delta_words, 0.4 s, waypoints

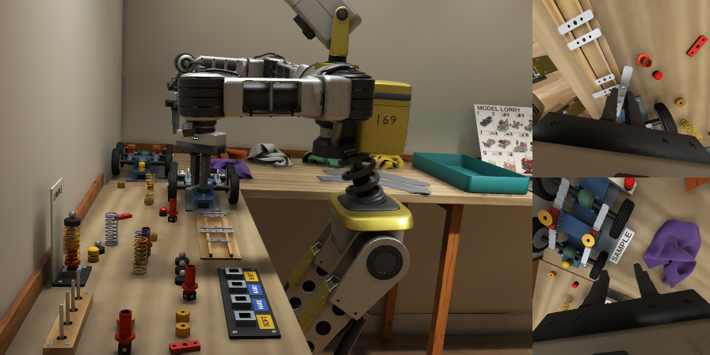R -252 234 1758, 0 100 0, 63 0 77, 44. L -139 292 1286, 1 100 -1, -89 1 45, 13. Base. Camera 384, 1 21 98, 100 -7 0

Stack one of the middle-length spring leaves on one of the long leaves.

R right 0 tipaway 0 L left 38 up 25 away 128 ccw 28 tipleft 1 close 13 B500500500
